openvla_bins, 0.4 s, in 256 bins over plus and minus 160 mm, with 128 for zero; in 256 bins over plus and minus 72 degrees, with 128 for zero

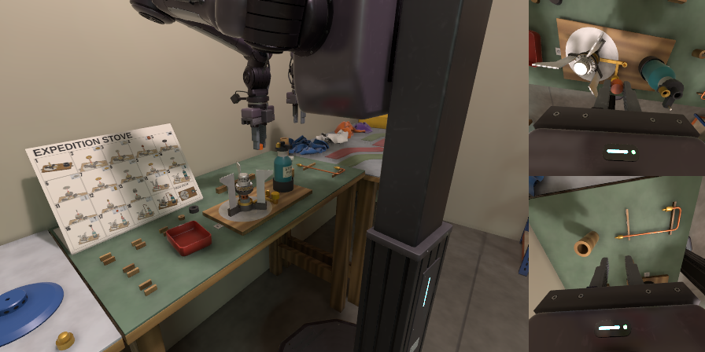R 154 -247 1201, 4 93 36, 71 23 -66, 28. L -16 -101 879, 3 93 36, 61 -30 73, 21. Base. Camera 434, -4 -93 -36

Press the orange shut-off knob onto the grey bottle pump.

128 128 128 128 128 128 64 190 98 158 128 128 128 1 128 128 128
